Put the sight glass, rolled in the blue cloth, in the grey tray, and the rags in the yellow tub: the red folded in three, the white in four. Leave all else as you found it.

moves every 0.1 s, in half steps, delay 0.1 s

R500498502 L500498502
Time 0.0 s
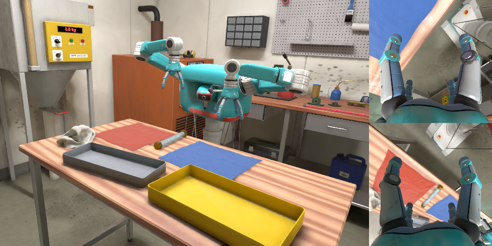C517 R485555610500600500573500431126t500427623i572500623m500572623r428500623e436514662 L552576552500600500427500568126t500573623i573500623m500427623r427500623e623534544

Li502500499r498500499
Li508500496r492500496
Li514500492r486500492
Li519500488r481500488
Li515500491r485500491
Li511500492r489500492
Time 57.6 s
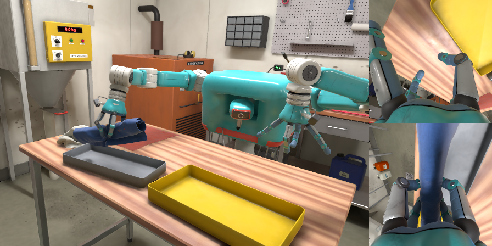C517 R436581473485594469593524528015t500480620i515500620m500509618r490500617e457539561 L579568433500600501439500421042t500528623i596500608m500472623r404500609e647534449

Rt500515493i476500486m500484490
Rr515500491
hold
hold
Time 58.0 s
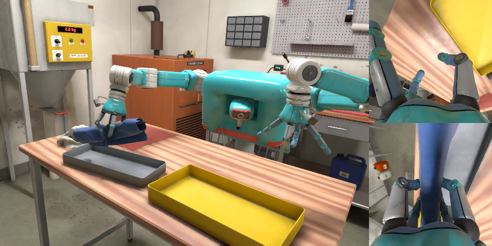C517 R436581473485594469593524528015t500480620i515500620m500509618r490500618e457539561 L579568433500600501439500421042t500528623i596500608m500472623r404500609e647534449

hold
R500514502t500516493e498500500
R500534500
R500544500
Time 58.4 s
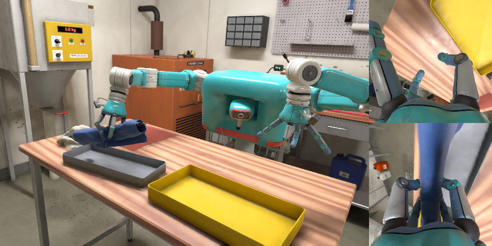C517 R436584473484594470593524528015t500480620i515500620m500509618r490500618e457539561 L579568433500600501439500421042t500528623i596500608m500472623r404500609e647534449

R500546500
R502546502
R503542504
R503536505
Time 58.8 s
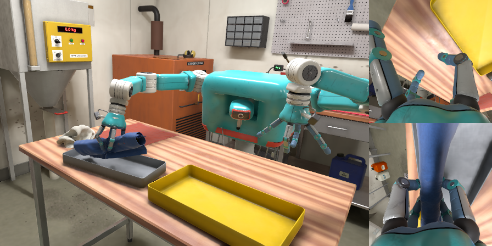C517 R436594473485594469593524528015t500480621i515500620m500509618r490500618e457545561 L579568433500600501439500421042t500528623i596500608m500472623r404500609e647534449

R506528507
R506524509
R504520509
R504520511
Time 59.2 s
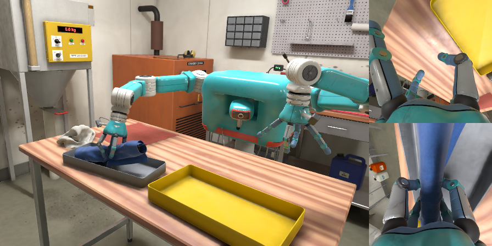C517 R437602474485594469593524528015t500480621i515500620m500509618r490500618e456549562 L579568433500600501439500421042t500528623i596500608m500472623r404500609e647534449

R504518509
R506518509
R504516509
hold
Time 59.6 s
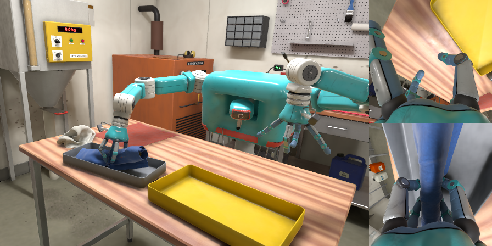C517 R438607476485594469593524528014t500481620i515500620m500509618r490500618e455551564 L579568433500600501439500421042t500528623i596500608m500472623r404500609e647534449

R503498504
R502496502m500483489
hold
R500498502500500498500
R502496502
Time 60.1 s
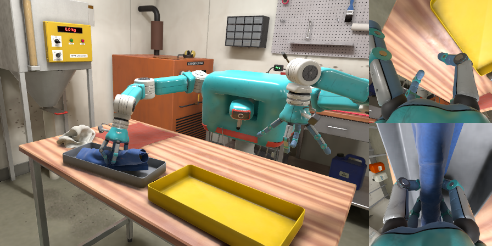C517 R438608476484594470593525528014t500481620i514500620m500509618r490500618e454552565 L579568433500600501439500421042t500528623i596500608m500472623r404500609e647534449

hold
R502494502t500513494i479500488m500485491r513500492
R500492502t500511496i482500491m500488494r510500495
Rt500509497i484500493m500490495r508500496
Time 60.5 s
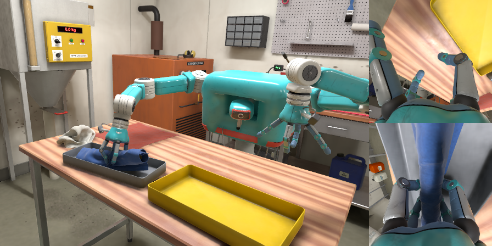C517 R438608476485594470593524528014t500481620i514500620m500509618r490500618e454552565 L579568433500600501439500421042t500528623i596500608m500472623r404500609e647534449

Rt500506498i490500495m500496498r503500498
R500494502t500499501i501500500m500507502r493500503
R500492500t500487502i517500502m500523504r478500504
Rt500495502i510500502m500516504r485500505
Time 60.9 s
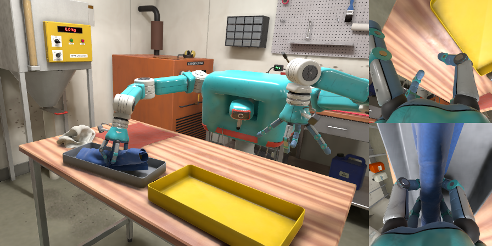C517 R438607477485594469593524528018t500480621i516500621m500511619r489500619e454552565 L579568433500600501439500421042t500528623i596500608m500472623r404500609e647534449

R502492502t500487501i517500501m500522502r482500503
R502492502t500497500i510500500m500512501r492500501
R502490502t500488500i516500499m500519499r486500500
R503490504t500485500i517500499m500519499r482500499
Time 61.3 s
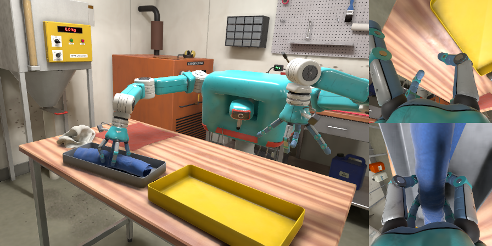C517 R438606476485594469593524528053t500467623i533500623m500534624r469500624e454552565 L579568433500600501439500421042t500528623i596500608m500472623r404500609e647534449

R504478507t500487500i512500500m500511500r486500500
R507462513i505500500m500504500r492500499
R509450516500498502500m500499500
R510442520500496502500
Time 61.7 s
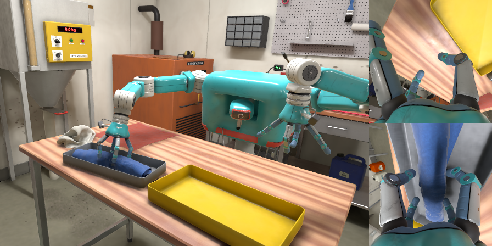C517 R438602477485594469593524528081t500454623i547500623m500548623r454500623e453549566 L579568433500600501439500421042t500528623i596500608m500472623r404500609e647534449

R513436526501490504500e485460528
R515432532502480508500m500499500
R518432537505466513500
R521438541506456517500
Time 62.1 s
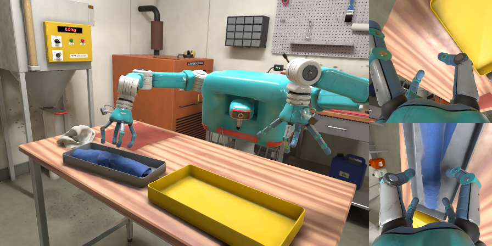C517 R441589483484594469589527536080t500454623i547500623m500547623r453500623e450542572 L579568433500600501439500421042t500528623i596500608m500472623r404500609e647533449

R521438541506450519500
R521438543506450519500
R521440541506452517500
R520442539506454517500
